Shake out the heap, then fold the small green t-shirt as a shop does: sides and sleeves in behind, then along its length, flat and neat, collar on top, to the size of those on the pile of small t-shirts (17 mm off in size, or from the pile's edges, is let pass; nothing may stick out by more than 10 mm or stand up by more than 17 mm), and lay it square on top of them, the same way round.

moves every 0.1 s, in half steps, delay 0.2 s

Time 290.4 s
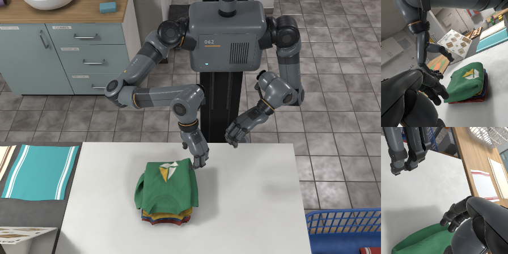C553 R493764423471595511561527426052t517513624i527581625m506581624r484581621e425750482 L534767443473595484576531558052t517487623i527419625m506419625r484419621e593794516

R480490528491518491500 L511490508505490491500e438492497
R480490530494518490500 L506494506503494495500e465494497
R477490531494518490500 L503496504
R483494523495514493500 L502500501501500498500
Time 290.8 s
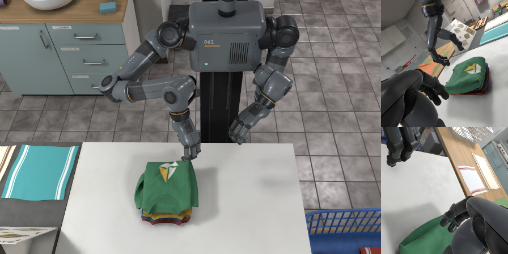C553 R488762430480598509552518416052t517513624i527581625m506581624r484581621e418752491 L537765446480597486571524566052t517487623i527419625m506419625r484419621e571794517

R493498510 L500500500
hold
hold
hold
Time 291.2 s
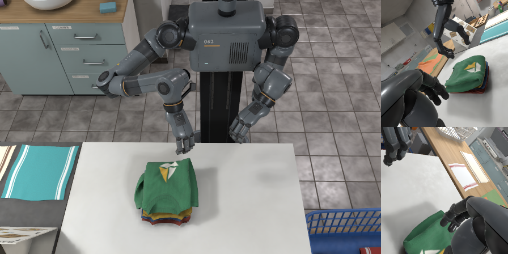C553 R485760434486599507544512411052t517513624i527581625m506581624r484581621e415753497 L537764446481597487571522567052t517487623i527419625m506419625r484419621e569794517

B494500500
B481500500
B470500500
B469500500
